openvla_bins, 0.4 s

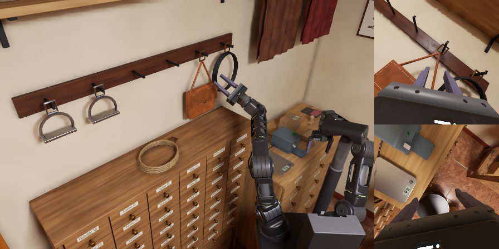R 824 167 1823, 0 83 56, 100 3 -5, 110. L 166 -232 1500, -76 -64 12, 65 -73 22, 44. Camera 2225, 0 -83 -56

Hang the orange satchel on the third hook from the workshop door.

128 128 128 128 128 128 255 106 109 132 127 128 127 101
